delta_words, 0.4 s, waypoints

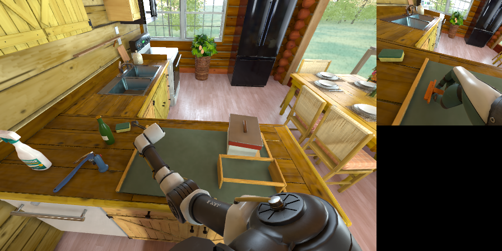R -213 620 595, -40 91 10, 24 0 97, 3, tips 15 34 124, 16 59 126, 6 44 68, -10 40 60, -21 40 54. Base. Head -36 40. Camera 1518, 0 65 76, 100 -1 0

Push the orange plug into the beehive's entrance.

R right 13 up 97 away 3 ccw 1 tipright 1 close 3t501510497i502490497m500500496r500501498l500501498 B500500500 E500500
